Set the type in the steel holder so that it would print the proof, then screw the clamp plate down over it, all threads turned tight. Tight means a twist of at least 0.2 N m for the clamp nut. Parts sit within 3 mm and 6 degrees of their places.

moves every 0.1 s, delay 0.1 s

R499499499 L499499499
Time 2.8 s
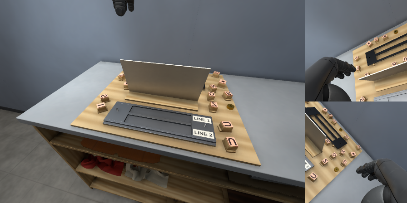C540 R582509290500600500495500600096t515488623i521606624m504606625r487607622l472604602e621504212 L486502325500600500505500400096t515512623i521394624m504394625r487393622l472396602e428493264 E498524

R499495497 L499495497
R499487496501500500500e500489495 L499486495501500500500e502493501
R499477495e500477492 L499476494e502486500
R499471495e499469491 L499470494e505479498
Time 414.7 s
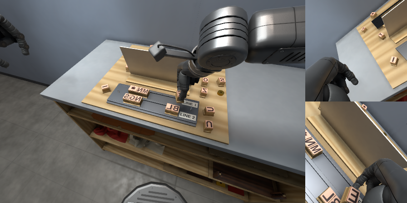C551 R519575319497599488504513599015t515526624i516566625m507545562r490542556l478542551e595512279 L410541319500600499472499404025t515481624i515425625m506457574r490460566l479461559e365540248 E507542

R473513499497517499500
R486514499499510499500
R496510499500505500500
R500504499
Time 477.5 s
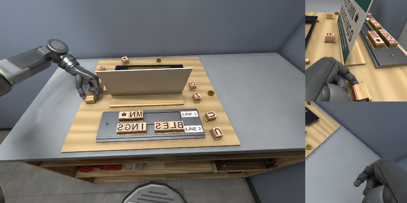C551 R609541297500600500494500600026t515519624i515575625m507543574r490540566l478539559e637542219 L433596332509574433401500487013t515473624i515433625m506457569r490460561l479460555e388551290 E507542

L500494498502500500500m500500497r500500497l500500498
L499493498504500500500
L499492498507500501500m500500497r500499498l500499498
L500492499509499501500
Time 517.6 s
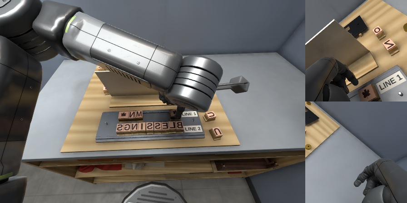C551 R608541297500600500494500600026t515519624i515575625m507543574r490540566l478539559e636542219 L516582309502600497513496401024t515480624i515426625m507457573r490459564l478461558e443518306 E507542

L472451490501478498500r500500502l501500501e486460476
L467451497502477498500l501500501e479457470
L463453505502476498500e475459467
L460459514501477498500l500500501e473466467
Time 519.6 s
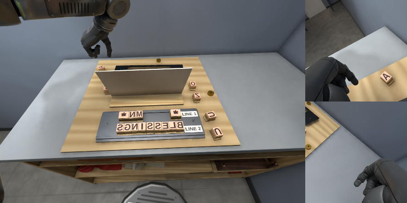C551 R608541297500600500494500600026t515519624i515575625m507543574r490540566l478539559e636542219 L444568367498598521599500510025t515481624i515425625m507457574r490459566l479461560e421509297 E507542

L473534527503483501500
L479529520503486500500
L486521512502490500500
L493510505
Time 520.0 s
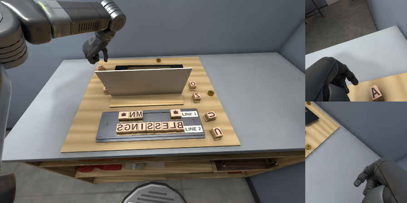C551 R608541297500600500494500600026t515519624i515575625m507543574r490540566l478539559e636542218 L434581377492597524595500532025t515481624i515425625m507457574r490459566l479461560e425521304 E507542

L497502500
L499499499501500500500
L499499499
L499500499
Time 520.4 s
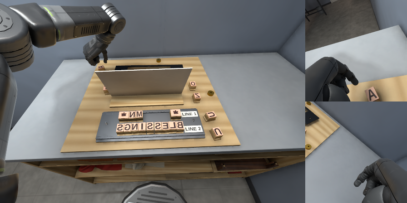C551 R608541297500600500494500600026t515519624i515575625m507543574r490540566l478539559e636542219 L433583378491596525594500535025t515481624i515425625m507457574r490459566l479461560e426524306 E507542

hold
L498503501
L495510505
L494515507
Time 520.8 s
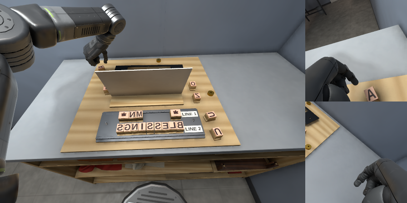C551 R608541297500600500494500600026t515519624i515575625m507543574r490540566l478539559e636542219 L432584378491597525594500535025t515481624i515425625m507457574r490459566l479461560e426524306 E507542

L494517508
L496515506
L497512503
L498508501
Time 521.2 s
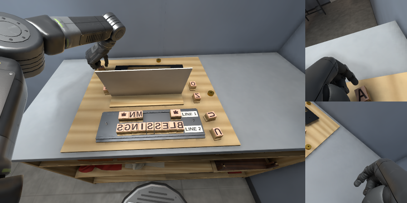C551 R608541297500600500494500600026t515519624i515575625m507543574r490540566l478539559e636542219 L431591381491597524594500535025t515481624i515425625m507457574r490459566l479461560e428530308 E507542

L499505501t500495500i500504500r500500499l500500499
Lt500498500i500501500r500501500l501500500
Lt500498500i500501500
Lt500494499i500506499m500500499r500500499l500500499
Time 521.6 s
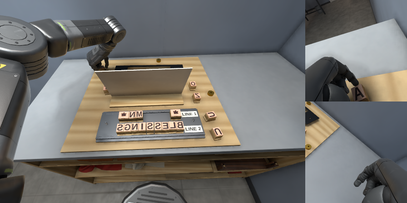C551 R608541297500600500494500600026t515519624i515575625m507543574r490540566l478539559e636542219 L430593382491597525594500535021t515478624i515427625m507457574r490460566l479461559e428531308 E507542

Lt500496500i500504500m500500501r500500499l499500500
Lt500497500i500503500m500500501r500499500
Lt500502501i500500501r500500501l500500501
Lt500498500i500502500m500500499r499500500l501500500
Lt501492498i501508498m500500497r500500497l501500498
Lt501487497i501512497
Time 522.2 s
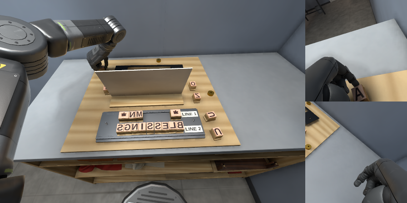C551 R608541297500600500494500600026t515519624i515575625m507543574r490540566l478539559e636542219 L430593382491597525594500535016t515475625i515431626m507457574r490460566l478461560e428531308 E507542

Lm500500497r500500497l501500497
Lm500500497r500500497
Lm500500497r500500497l501500498
L499497499m500500497r500500497l500500498
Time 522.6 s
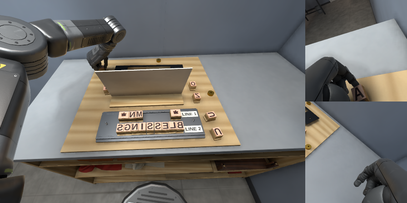C551 R608541297500600500494500600026t515519624i515575625m507543574r490540566l478539559e636542219 L430593382491597525594500535013t515473624i515433625m507457570r490460562l479461556e428531308 E507542

L499491499m500500497r500500497l500500498
L499483499
L497475496500502500500m500500497r500499497l500499498
L495469491499505500500
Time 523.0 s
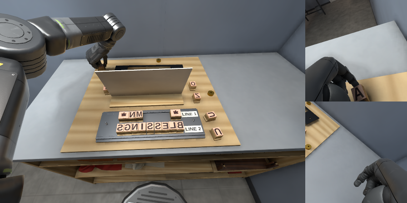C551 R608541297500600500494500600026t515519624i515575625m507543574r490540566l478539559e636542219 L431590382491597525594500535013t515473624i515433625m507457566r490460559l479461554e428530308 E507542

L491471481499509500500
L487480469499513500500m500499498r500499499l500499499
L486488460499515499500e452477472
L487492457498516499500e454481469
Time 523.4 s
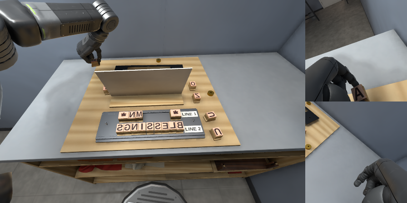C551 R608541297500600500494500600026t515519624i515575625m507543574r490540566l478539559e636542219 L428580375494597524597501523013t515473624i515433625m507456564r490459557l478459552e417521302 E507542

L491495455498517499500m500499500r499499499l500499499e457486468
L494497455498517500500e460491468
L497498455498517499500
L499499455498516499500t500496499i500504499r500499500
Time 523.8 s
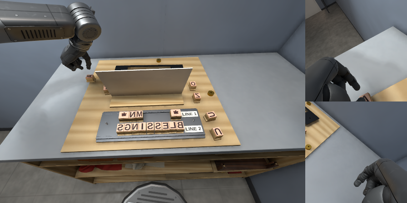C551 R609541297500600500494500600026t515519624i515575625m507543574r490540566l478539559e637542219 L424577357500597524600500499003t516465622i516440623m507455563r490458556l478458551e399515288 E507542

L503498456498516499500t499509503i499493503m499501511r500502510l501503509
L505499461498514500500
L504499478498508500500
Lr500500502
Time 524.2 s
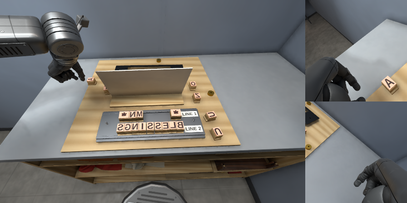C551 R609541297500600500494500600026t515519624i515575625m507543574r490540566l478539559e637542219 L426577340506598521597499477008t515469624i515436625m506456571r490460564l479461558e386516277 E507542

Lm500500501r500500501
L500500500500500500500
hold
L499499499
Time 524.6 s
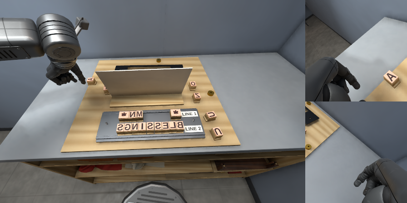C551 R609541297500600500494500600026t515519624i515575625m507543574r490540566l478539559e637542219 L426577338507598520597499475012t515472625i515435626m506456574r490460566l479461560e385516276 E507542

hold
L500499503499499500500t500504500i499496500
L500500510497496501500t500509500i499490500
L500500520495493502500i500491500
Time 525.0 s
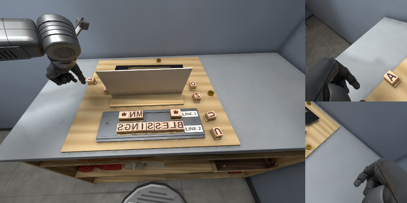C551 R609541297500600500494500600026t515519624i515575625m507543574r490540566l478539559e637542219 L426577338507598520597498475013t515473625i515434626m506456574r490460566l479461560e386516277 E507542

L499499530493489503500
L499502535491487502500
L499507535490486501500
L499511528491488501500e533505527
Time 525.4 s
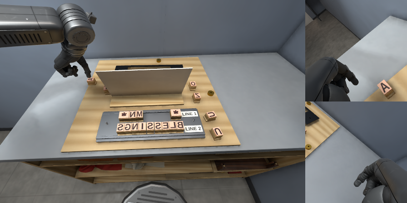C551 R609541297500600500494500600026t515519624i515575625m507543574r490540566l478539559e637542219 L426577349502599510599500489025t515481625i515425626m506456574r490460566l479461560e396515286 E507542

L499513517494491501500
L498510506497494501500
L498505500499497500500
hold
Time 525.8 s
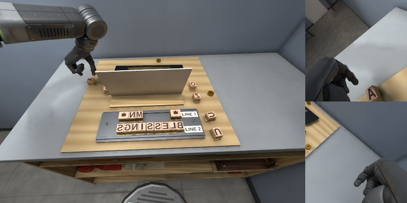C551 R608541297500600500494500600026t515519624i515575625m507543574r490540566l478539559e636542219 L426583357500600500600500503025t515481625i515425626m506456574r490460566l479461560e406518295 E507542

hold
hold
L497508502
L496516504
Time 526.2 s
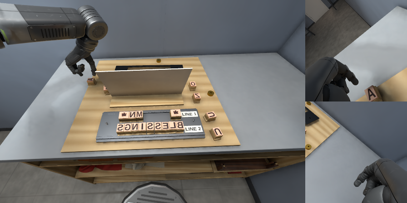C551 R609541297500600500494500600026t515519624i515575625m507543574r490540566l478539559e636542219 L426584357500600500600500504025t515481625i515425626m506456574r490460566l479461560e406519296 E507542

L496520505
L497518503
L498514501
L499511499t500497500i499504500
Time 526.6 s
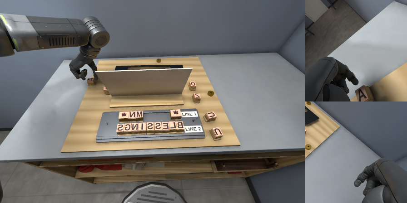C551 R609541297500600500494500600026t515519624i515575625m507543574r490540566l478539559e637542219 L425591359500600500600500504025t515481625i515425626m506456574r490460566l479461560e406522297 E507542

L499506499t500493499i500506499r500500499l500500499
L499503499500501500500t500497500i500503500r501500500l501500500
Li500501500
hold
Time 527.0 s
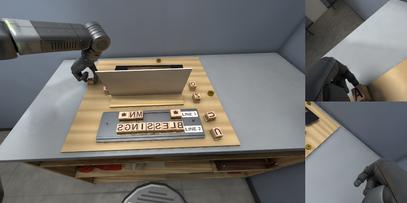C551 R609541297500600500494500600026t515519624i515575625m507543574r490540566l478539559e637542219 L425594359500600500600500503020t515477625i515428626m506456574r491460566l479461560e406524298 E507542

Lr499500500
Lt500494500i500506500r499500500
Lt501494499i501506499l500500499
Lt500497500i500503500l499500500
Lt500497499i500504499
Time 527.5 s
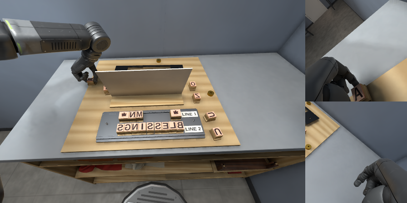C551 R609541297500600500494500600026t515519624i515575625m507543574r490540566l478539559e637542219 L425594359500600500600500503015t515474625i516432626m506456574r490460566l479461559e406524298 E507542

Lt500493498i500508498m500500499r500500499l500500499
Lt501488497i501512497m500500497r500500497l501500497
Lt501488497i501512497
Li502512497m500500497r500500497l501499497
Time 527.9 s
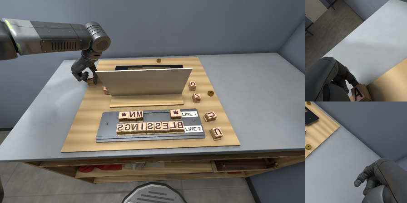C551 R609541297500600500494500600026t515519624i515575625m507543574r490540566l478539559e637542219 L425594359500600500600500503014t515473624i515433625m506456572r490460564l479461558e406524298 E507542

Lm500500497r500500497
L499497499m500500497l501499498
L499491499m500500497r500500497l500500498
L499483499
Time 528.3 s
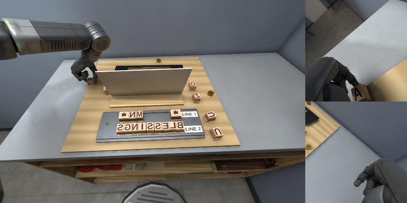C551 R609541297500600500494500600026t515519624i515575625m507543574r490540566l478539559e637542219 L424593359500600500600500503014t515473624i516433625m506456568r490460561l479460555e406523298 E507542

L500474497500501500500m500500497r500499497l500500498e500487494
L501467492500504500500e496482489
L502465482499509500500m500500497r500499498l500499498e489480483
L504467471499514499500
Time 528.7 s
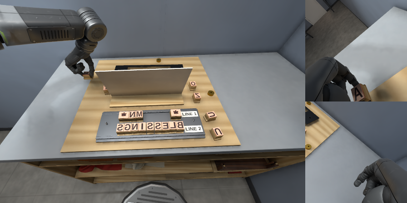C551 R608541297500600500494500600026t515519624i515575625m507543574r490540566l478539559e636542219 L425582356500600500600500499014t515473624i516433625m506456565r490459558l479460553e405518295 E507542

L506472463498516499500
L509476459498517500500m500499499r500499499l500499499
L512480458498517500500
L515483458498517499500e485490478
